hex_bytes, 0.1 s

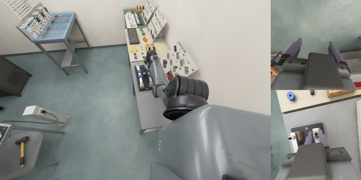R 128 724 771, -6 89 46, 99 0 14, 23. L -469 705 -243, 0 100 0, 22 0 98, 94. Base. Head -77 60. Camera 1673, 0 87 50, 100 0 0

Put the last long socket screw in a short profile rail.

800800800800800800C2A800800800800800800000800800800800800
